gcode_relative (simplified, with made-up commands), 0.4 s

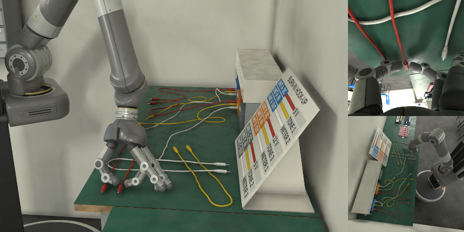R 191 -487 11, -24 -32 -92, 70 -71 7, 15, tips 0 -20 158, 30 122 159, 0 18 160, -30 124 157. Base. Camera -120 -1391 560, 43 83 -35, 89 -46 0

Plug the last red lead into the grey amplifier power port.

G91 G1 X-0.1 Y0.7 Z-4.5 A0.0 B0.0 C0.0 S15.2
